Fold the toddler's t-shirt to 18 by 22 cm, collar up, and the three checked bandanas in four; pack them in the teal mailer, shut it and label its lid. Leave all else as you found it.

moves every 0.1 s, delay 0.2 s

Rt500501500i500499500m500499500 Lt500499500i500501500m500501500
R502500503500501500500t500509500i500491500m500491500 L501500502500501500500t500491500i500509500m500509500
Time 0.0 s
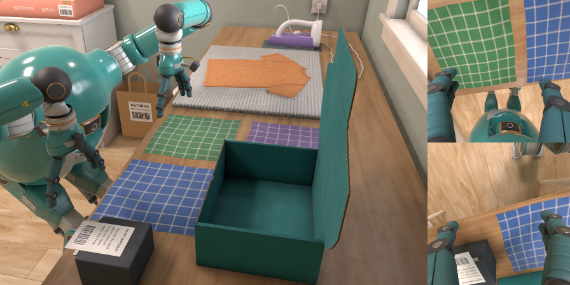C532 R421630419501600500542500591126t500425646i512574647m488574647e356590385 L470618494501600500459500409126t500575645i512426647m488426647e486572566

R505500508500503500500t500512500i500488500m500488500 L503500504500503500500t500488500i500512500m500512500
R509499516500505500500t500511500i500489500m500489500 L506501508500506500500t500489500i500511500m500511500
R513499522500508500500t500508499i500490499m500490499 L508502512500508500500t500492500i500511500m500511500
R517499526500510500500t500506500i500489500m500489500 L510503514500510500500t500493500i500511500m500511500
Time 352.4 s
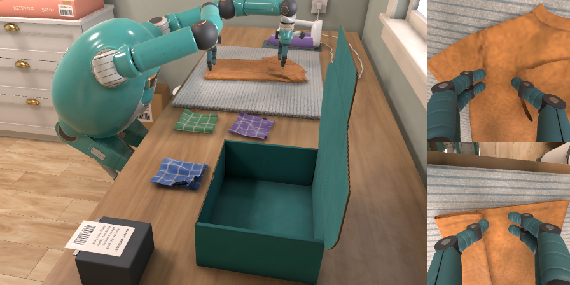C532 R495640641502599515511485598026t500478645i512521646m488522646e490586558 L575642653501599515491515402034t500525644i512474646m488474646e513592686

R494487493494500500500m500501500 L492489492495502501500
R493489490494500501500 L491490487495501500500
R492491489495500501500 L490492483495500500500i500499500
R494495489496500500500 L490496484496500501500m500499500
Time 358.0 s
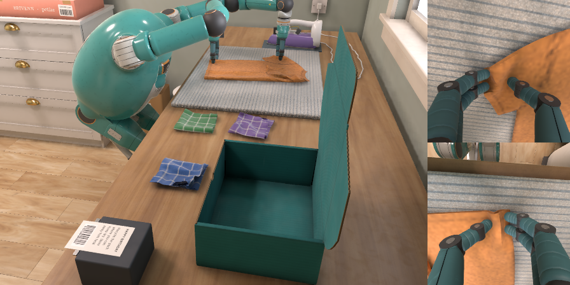C532 R498646670500600501509499600016t500482645i512515646m488515647e499587595 L577647681500600502490502400025t500521646i512479647m488478647e521595729

R500503498t500499500i500495500m500495500e500499496 L500503497t500495500i500506500m500506500
R500502498i500495500m500494500e500499497 L500503497t500495500i500506500m500506500
R500502497i500495500m500494500e500499498 L500503496t500495500i500506500m500506500
R500502497i500495500m500494500 L500503496t500494500i500506500m500506500
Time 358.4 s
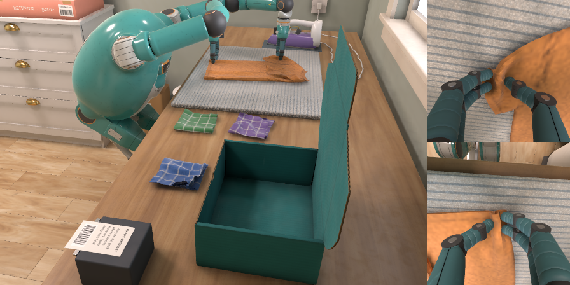C532 R498646670500600501509499600009t500484645i512510647m488511647e499587594 L577647679500600502491502400015t500516646i512484647m488483647e521595728

R500503496i500495500m500494500 L499503496t500494500i500506500m500506500
Ri500494500m500493500 L500504497t500494500i500506500m500506500
R500503497i500494499m500498499 L500504497t500494499i500507499m500507499
Rt500511496i500491495m500489495 Lt500494499i500507499m500507499
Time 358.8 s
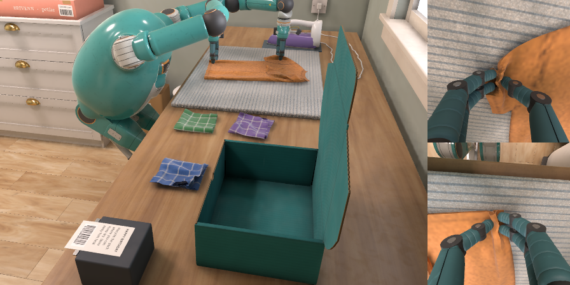C532 R498646669501600502509498600006t500483645i512506647m488506648e499587593 L577647678500600502491502400004t500510646i512490647m488488647e522595727

Rt500523490i500483491m500481490 L500504499t500494499i500507499m500507499
Rt500530483i500479486m500476486 Lt500499499i500502499m500506499
Rt500527485i500480488m500480488 Lm500507499
Lt500497499i500504499m500503499
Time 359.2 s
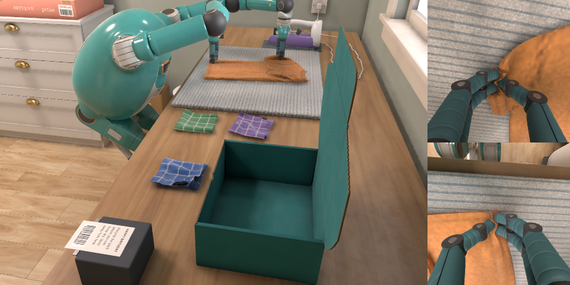C532 R498646668500600501509499600000t500487644i512500645m488499645e499587593 L577647677500600502491502400000t500507646i512493648m488493647e522595727

Lt500485494i500512495m500510495
Lt500475486i500520490m500518490
Lt500468479i500526485m500525485
hold
Lt500470480
L500503500
R501500500 L500500500
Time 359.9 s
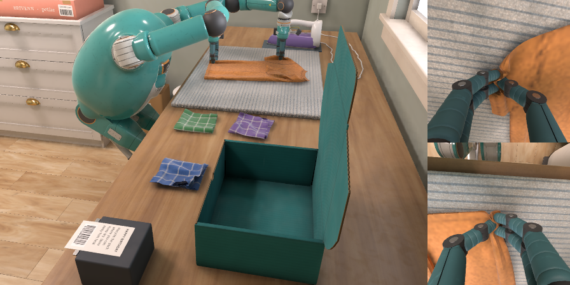C532 R498646668500600501509499600000t500488644i512500645m488499645e499587593 L577647677500600502491502400000t500506645i512494647m488494647e522595727

R501499500501500500500 L500496499m500524486
R500497500502500500500 L499491497501500500500
R500495499502500500500 L499485495502500500500
R500494499503500500500 L499482493503500500500
R500494499504500500500 L499483491503500500500
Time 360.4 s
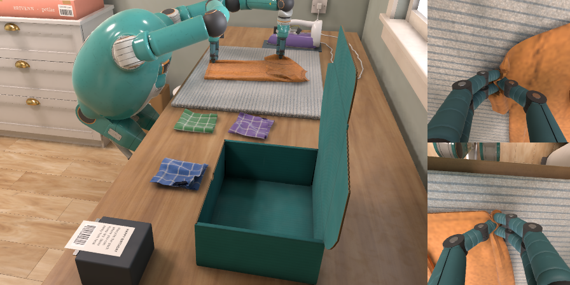C532 R498645668500600503509497600000t500488644i512500645m488499645e499587591 L577644676500600503491503401000t500506645i512494647m488494647e522594725

R500495498504500500500 L499483489504500499500
R499496497504500499500 L499484488504500499500
R499496496504500499500 L499485486504500499500
R500496496504500500500 L499488484505500499500
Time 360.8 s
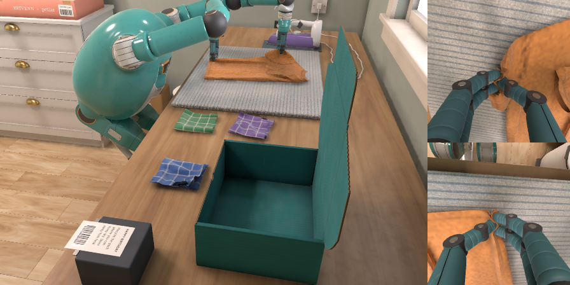C532 R498643668501600509509491599000t500488644i512500645m488499645e499586587 L576636672501600509491509401000t500506645i512494647m488494647e523590719

R500496496505500500500 L498490483505500498500
R499497495505500500500 L498491482504501497500
R499497494505500500500 L498491481504501497500
R499497494505500500500 L498493480505500497500
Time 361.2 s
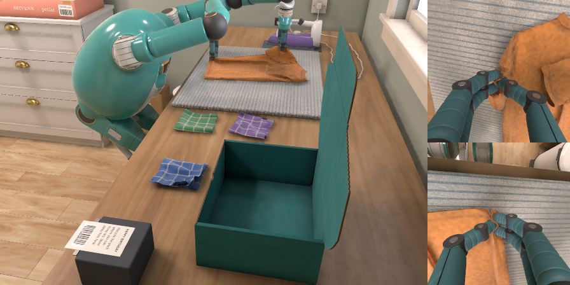C532 R498641666501599516509484598000t500488644i512500645m488499645e499587582 L576631665504599515491516402000t500506645i512494647m488494647e524587711

R500497494504500500500 L498495480505500496500
R500498494504500499500 L498497480504501496500
R499499494505500499500 L498500480505501497500
R499500493506501500500 L499502480505500498500
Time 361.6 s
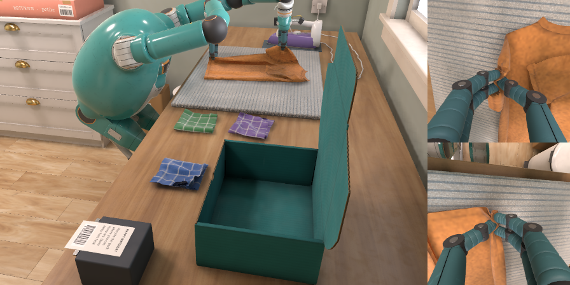C532 R498640663502597522509478597000t500488644i512500645m488499645e499589575 L575629656510597522491523403000t500506645i512494647m488494647e524585702

R499501493506500500500 L499506480506500499500
R499501494506500499500 L498509481506500500500
R500501494506500499500e498504483 L498511481506500500500e495501473
R500501493506500500500e496504483 L498513483506500499500e495498473
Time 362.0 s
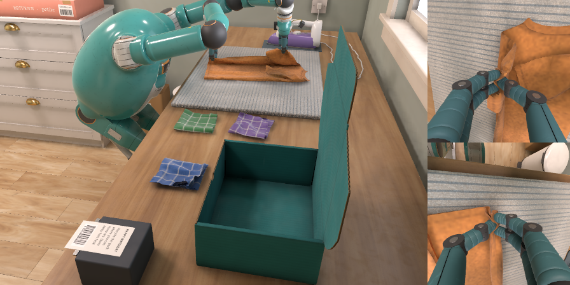C532 R497640661503595531509469595000t500488644i512500645m488499645e498591568 L574631648511595530491531405000t500506645i512494647m488494647e523586690

R499501493506500500500 L498514485506500499500e495502477
R499501494506500500500 L499514486505500499500
R500502495506500499500 L499516489505500500500
R499503496506500499500 L499516491505500500500
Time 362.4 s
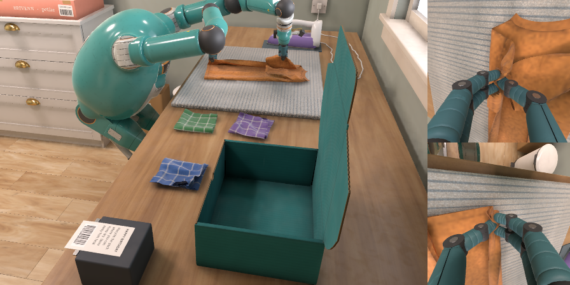C532 R497640658504592540509460591000t500488644i512500645m488499645e496593560 L574636641512592538492539408000t500506645i512494647m488494647e521587679

R499502497505500500500 L500513493504500499500
R500502498503500500500 L500510496503500499500
R500501499502500500500 L500506498
hold
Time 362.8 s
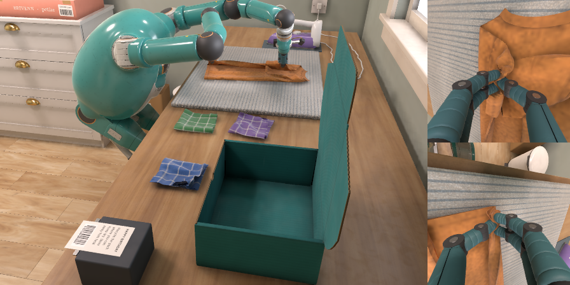C532 R497641657504589546508454588000t500488644i512500645m488499645e495597555 L573642638513589544492545411000t500506645i512494647m488494647e521591673

hold
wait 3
R500502500501500500500
R500503500503500500500
R500504499504500499500
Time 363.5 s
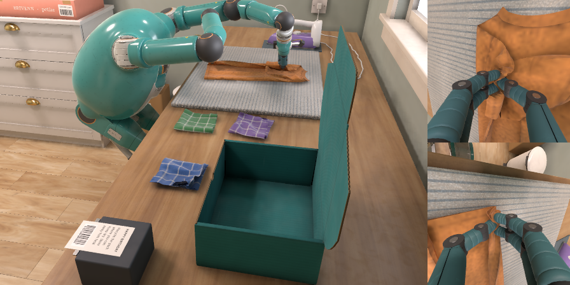C532 R497641657504588547508453588000t500488644i512500645m488499645e495598554 L573643638513589544492545411000t500506645i512494647m488494647e521592672

R500504499504500499500
hold
hold
hold
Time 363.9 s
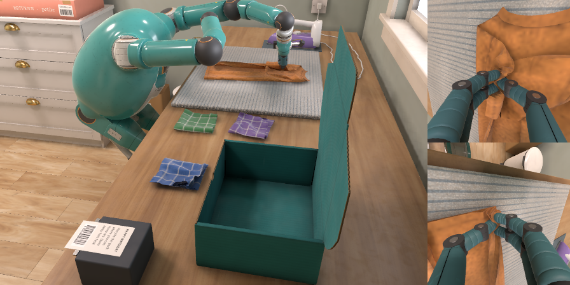C532 R497643657505586551508448585000t500488644i512500645m488499645e494600552 L573643638513589544492545411000t500506645i512494647m488494647e521592672

R500500499498500500500t500525486m500482489 L500500500499500501500t500471481i500524487m500523487
R500501498497500500500t500516492i500492494m500493495 L500500499498500501500t500484489i500512492m500512492
R500501497495500501500t500499499i500511500m500512500 L500500498496500500500t500507498i500492499m500492499
R500502496494500501500t500488502i500522502m500523502 L500500497495500500500t500522500i500479500m500479500
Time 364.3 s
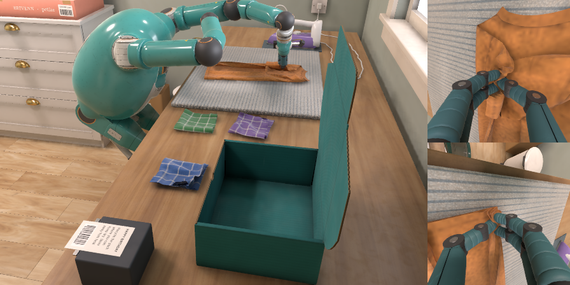C532 R497643656505587550508450586000t500488644i512501645m488499645e494599552 L573643638512589543492544411000t500506645i512494647m488494647e521592673

R500501496493500501500t500485503i500523502m500525502 L500500497494500501500t500525501i500476501m500476501
R500501495492500501500 L500500496493500501500i500482501m500482501
R499500496492500501500t500495501i500507500m500508501 L500500497493500500500t500507500i500493500m500493500
R499501496491500500500m500501500 L499500497493500500500
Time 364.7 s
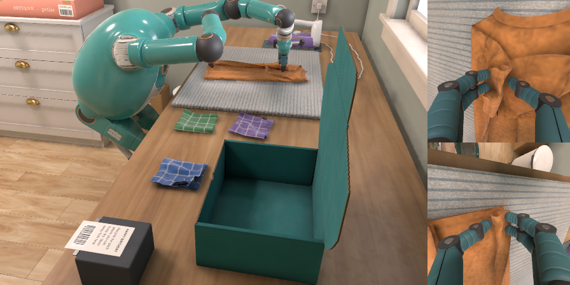C532 R497644654503591540509460591029t500477645i512522647m488523646e495597556 L573643636512593535491536407038t500528645i512473647m488473647e522591676

R500500497491500500500t500498500 L500500497493500501500
R500500497492500501500t500498500 L500499497492500501500t500498500i500502500m500502500
R500500497492500501500t500498500 L500499498492500501500t500495499i500505499m500505499
R500499498492500501500t500499500 L500498498492500501500t500500501i500501500m500501500
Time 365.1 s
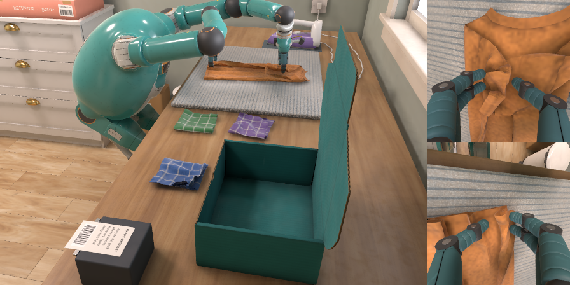C532 R497644652503596528509471595032t500475645i512524647m488524646e496593561 L573643635511596524491525404040t500529645i512472647m488472647e523590681

R500498499492500501500 L500498498492500501500t500501501i500499500m500499500
R500499499493500501500t500501500 L500498498493500500500
R500499500495500500500 L500498499495500500500
R500499500496500500500 L500499499496500500500
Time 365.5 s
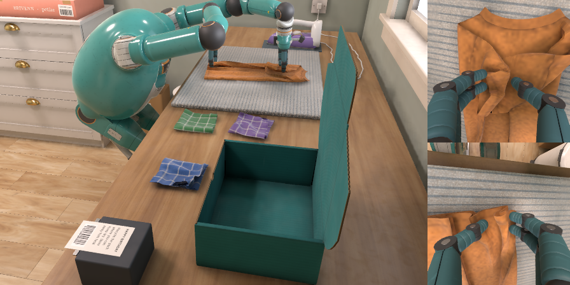C532 R497643651501599517510483598033t500474645i512524647m488524646e497590566 L573642634510599513491514401039t500529646i512473646m488473646e524590687

hold
hold
hold
hold
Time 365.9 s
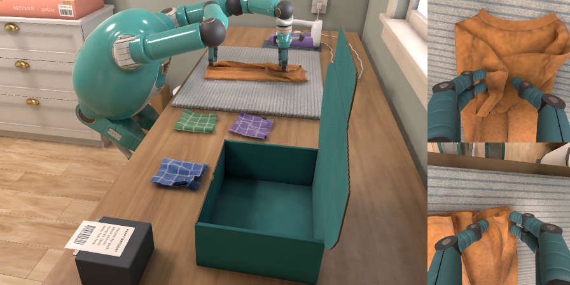C532 R497643651501599514510486599032t500475645i512524647m488524646e497589568 L573642633510599510491511401039t500529646i512473646m488473646e524590689

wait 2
R500500500501500500500
R500500499503500500500
R500500499505500499500
R500500500506500499500
R500500499507500500500
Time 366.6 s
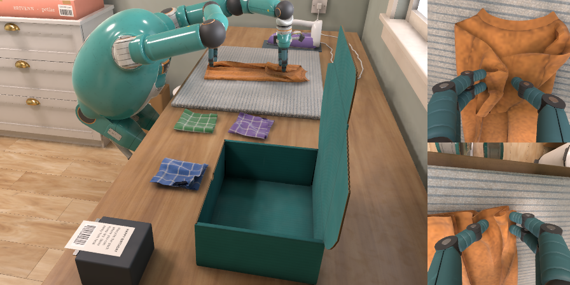C532 R497643651502598518509482598032t500475645i512524647m488524646e497590566 L573642633510599510491511401039t500529646i512473646m488473646e524590689

R500500499508500500500e496504485
R499501499508500499500
R499502499507500499500
R500503499506500499500
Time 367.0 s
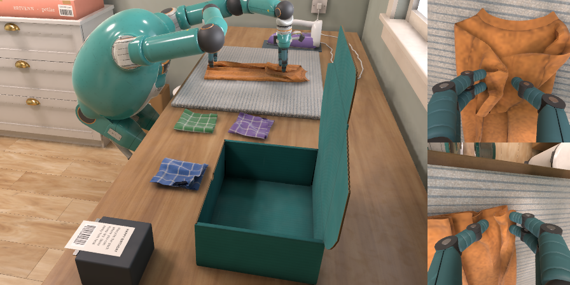C532 R497643651503596529509471595032t500475645i512524647m488524646e496592559 L573642633510599510491511401039t500529646i512473646m488472646e524590689

R500502500505500500500
R500501501503500500500
R500501503
R500501504t500499500
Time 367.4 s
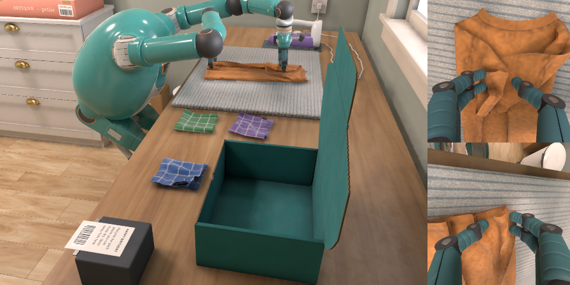C532 R497644651503593535509464593032t500475645i512524647m488524646e495595556 L573642633510599510491511401039t500529646i512473646m488473646e524590689

R501501505
R501501506
R501501507
R501501506
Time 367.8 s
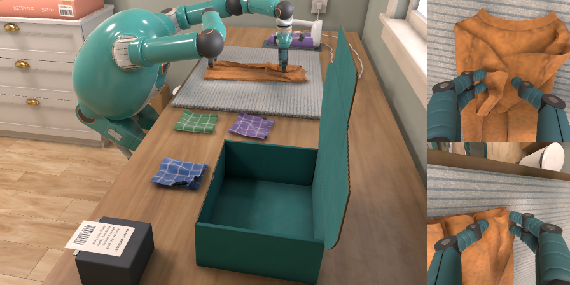C532 R497644653503593535509465593032t500475645i512524647m488524646e496595558 L573642633510599510491511401039t500529646i512473646m488472646e524590689

R500501505
R500501503
hold
hold
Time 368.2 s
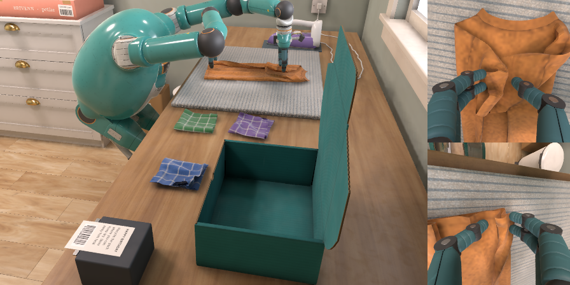C532 R497644655503594535509465593033t500475645i512524647m488524646e496594560 L573642633510599510491511401039t500529646i512473646m488472646e524590689

R501500501499500500500 L500499501499500501500
R501498503496500500500t500500501 L499498503498500501500
R501497504493500501500 L499497505496500500500
R501496505492500501500 L500497506495500500500
R501495506490500501500t500501500 L500498507495500501500
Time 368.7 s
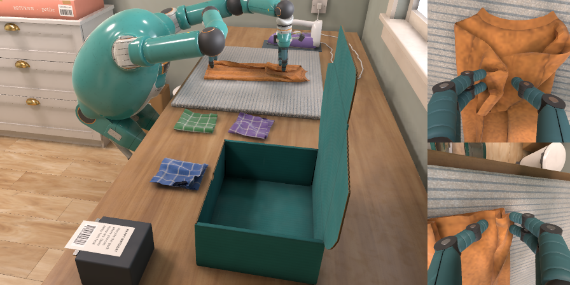C532 R497643656503595531509468594033t500474646i512524647m488524646e497592564 L573641634509599508491509401039t500529646i512473646m488472646e525590692

R501496506489500501500 L500498508495500501500
R501498506489500501500 L500499509494500501500
R501499506489500501500 L501500509493500502500
R501499506489500501500 L501501509493500502500
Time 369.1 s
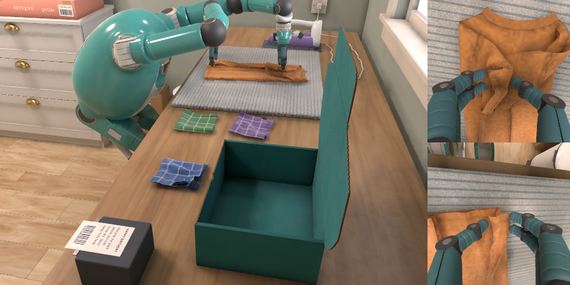C532 R498642658501599517509483598032t500475646i512524647m488524646e498588574 L573640637508600500491501400039t500529646i512473646m488472646e525590699

R501499506489500501500 L501502508493500502500
R501500505489500501500 L501503506493500502500
R501501504489500500500 L500503504495500502500
R500504502489500501500 L500505502
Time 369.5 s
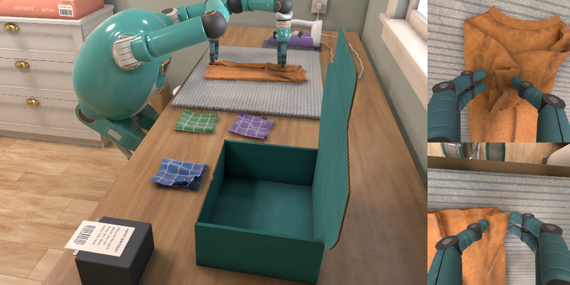C532 R498641660499600500510500600032t500475646i512524647m488524646e498585586 L573641640505599489491490401039t500529646i512473646m488472646e525592707

R500506501489500501500e497496523 L500507500499500500500
R500504500492499500500 L500506498
R500502499495499500500 L500503497
R500500496 L499501494
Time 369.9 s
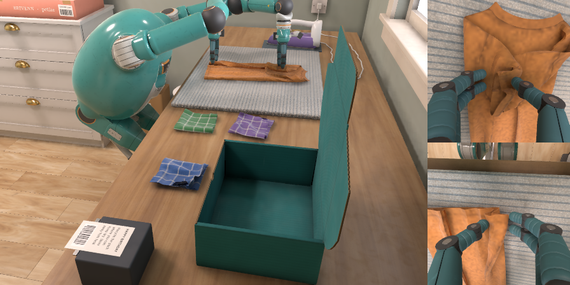C532 R498643660498599484510516598032t500475646i512524647m488524646e497583595 L573644641504599486491486401039t500529646i512473646m488472646e526594709

R500499494 L498500491
R499498492 L498499489
R499498492 L498499489
R499498493 L499499491
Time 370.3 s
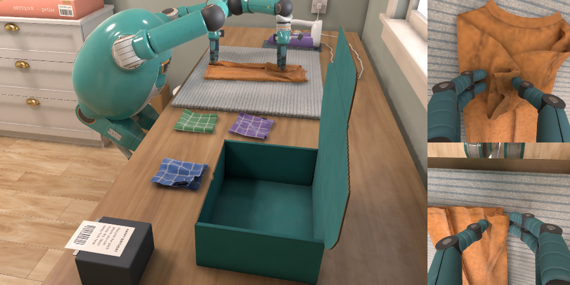C532 R498643658498598481509519598032t500475646i512524647m488524646e497583594 L572644638504599486491486401039t500529646i512473646m488472646e526594706

R500498493 L499499491
R500498493 L499498491
R499498494 L499498492
R499497495 L499498492
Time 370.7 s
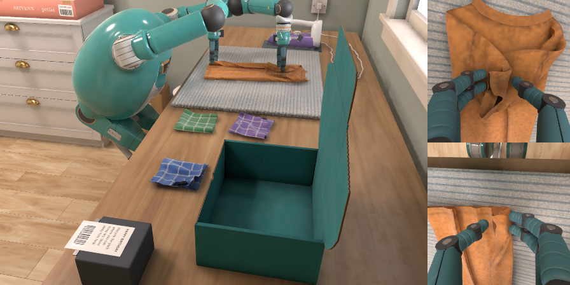C532 R498642655498598481509519598032t500475646i512524647m488524646e497582591 L572643634504599486491486401039t500529646i512472646m488472646e526594702

R500497495 L499498493
R500498496 L499498494
R500499497 L500498496
L500499498
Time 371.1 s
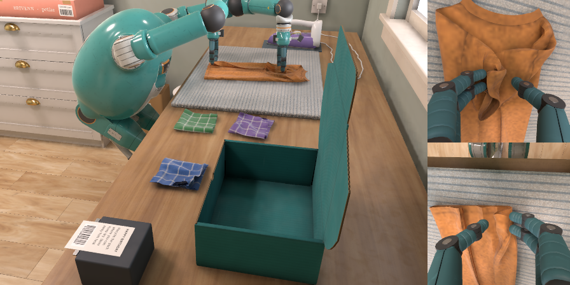C532 R497641653498598481509519598032t500475646i512524647m488524646e497582589 L571642630504599486491486401039t500529646i512472646m488472646e526594699

hold
hold
hold
L500500499
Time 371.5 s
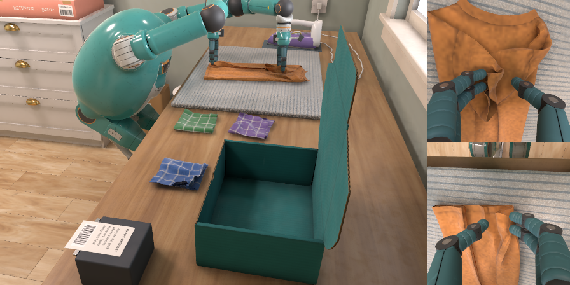C532 R497641652498598481509519598032t500475646i512524647m488524646e497582588 L571642630504599486491486401039t500529646i512472646m488472646e526593699

R502501499 L500500497
R503501499 L499499495
R504501499 L499499493
R504502498 L499499492
R504502498 L499499491
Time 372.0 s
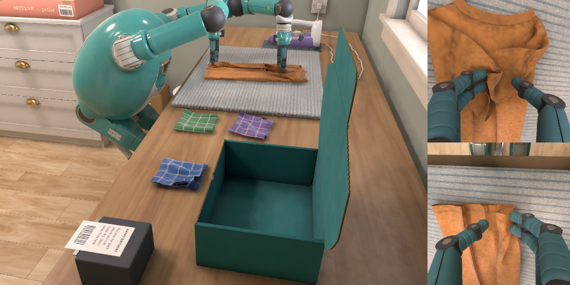C532 R498641652498598481509519598032t500475646i512524647m488524646e497582588 L571642628504599486491486401039t500529646i512472646m488472646e526593697

R503501498 L499500491
R503500497 L499500491
R502500495 L499500491
R501500494 L499500491
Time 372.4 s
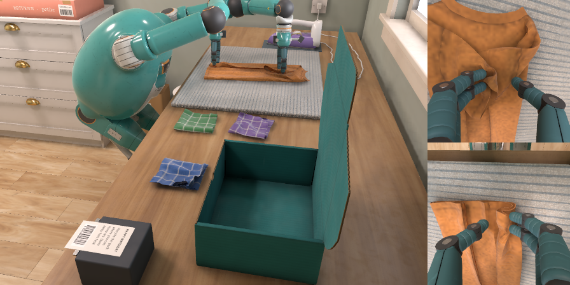C532 R500641651498598481509519598032t500475646i512524647m488524646e498583587 L571642624504599486491486401039t500529646i512472646m488472646e526593693

R499500492 L499500491
R499500491 L499500491
R499500491 L499500491
R498500491e498496492 L498500491
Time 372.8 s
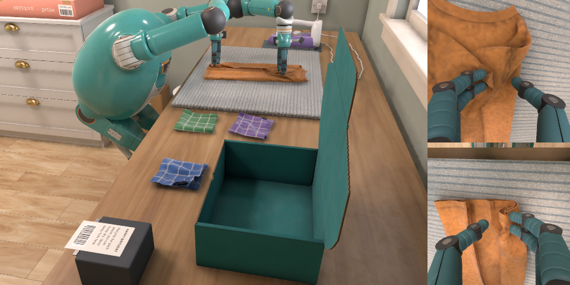C532 R500641648498598481509519598032t500475646i512524647m488524646e498583584 L570642620504599486491486401039t500529646i512472646m488472646e525593689

R498500491 L499500492
R499501491 L499500493
R499501491 L499500493
R498501491 L499500493
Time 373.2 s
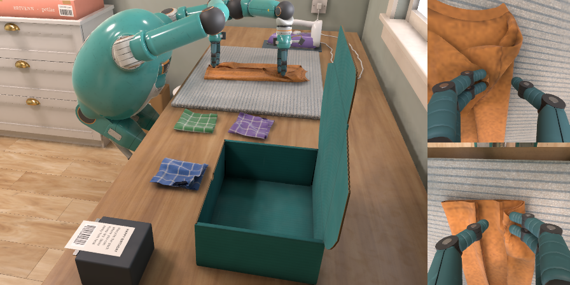C532 R499642644498598481509519598032t500475646i512524647m488524646e497582580 L570642616504599486491486401039t500529646i512472646m488472646e525594686

R498501492 L499501493
R498501492 L499501493
R498501492 L499501494500500501500
R498502492 L499501495
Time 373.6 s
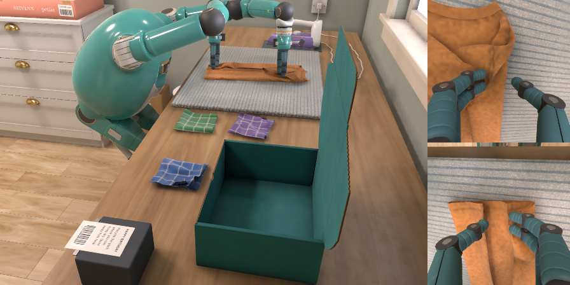C532 R498642640498598481509519598032t500475646i512524647m488524646e497582576 L569642613504599486491486401039t500529646i512472646m488472646e524594683

R499501494 L500501496
R499501496 L500500497
hold
hold
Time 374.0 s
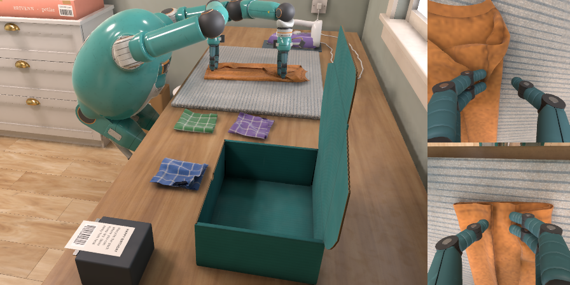C532 R498643637498598481509519598032t500475646i512524647m488524646e496583573 L569642611503599486491486401039t500529646i512472646m488472646e524594680

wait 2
R500501501
R499501502
R498501502
R498500503
R498500503
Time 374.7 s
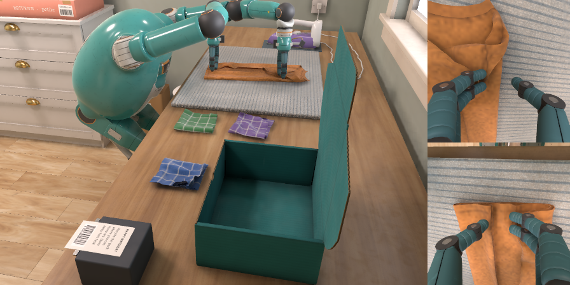C532 R497643638498598481509519598032t500475646i512524647m488524646e497583574 L569642611504599486491486401039t500529646i512472646m488472646e524594680

R498500504
R498500504
R499500504
R499500504
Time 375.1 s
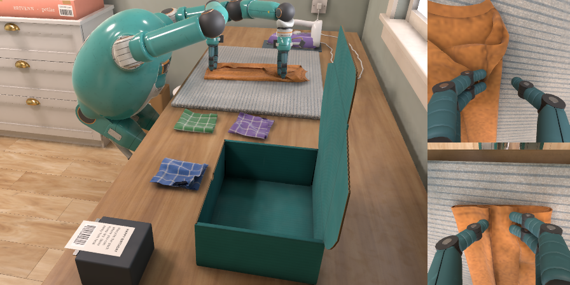C532 R496643639498598481509519598032t500475646i512524647m488524646e497583576 L569642611504599486491486401039t500529646i512472646m488472646e524594680

R498500505
R498500506
R498500506
R498500505
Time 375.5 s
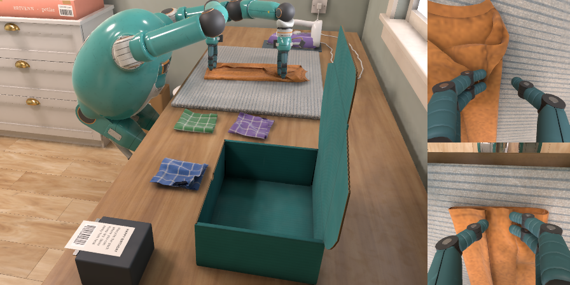C532 R496643641498598481509519598032t500475646i512524647m488524646e497583578 L569642611504599486491486401039t500529646i512472646m488472646e524594680

R499500504
R499500503
hold
hold
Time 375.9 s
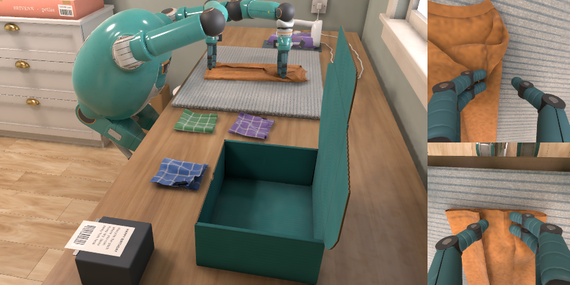C532 R495643643498598481509519598032t500475646i512524647m488524646e497583580 L569642611504599486491486401039t500529646i512472646m488472646e524594680

hold
R500497500501500500500t500496499i500504500m500504500 L500497500t500497499i500501500m500501500
R500493499503500500500 L500494500t500491498i500506499m500506499
R501492498505500500500i500503500 L500490500t500497499i500502500m500502500
R502493498506500499500 L501487501501499500500t500492498i500507499m500507499
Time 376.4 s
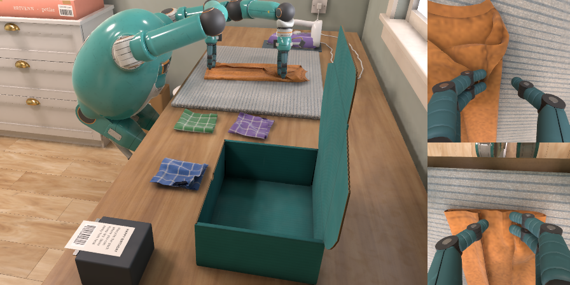C532 R495642644498598482509518598035t500473646i512526647m488526646e497582578 L569641611504599486491486401038t500528645i512473646m488473646e523594680

R505495497506501499500 L502485504503495501500t500503501i500499501m500499501
R508498495506501500500e497500483 L503486506505491502500
R512501493506500500500 L503488510506489503500
R514502493506500499500 L504488513506489503500i500499500m500499500
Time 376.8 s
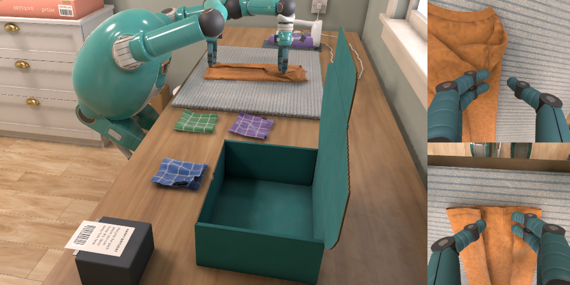C532 R497639643499600491510509599040t500471645i512528647m488528646e496582572 L570636613503599489496489401029t500523645i512477646m488477646e522591676

R513502494506500499500 L505490514506489503500
R511502496505500499500 L505492514506489502500
R508504497503500500500 L505495514504488501500
R504506499 L505497514502487500500
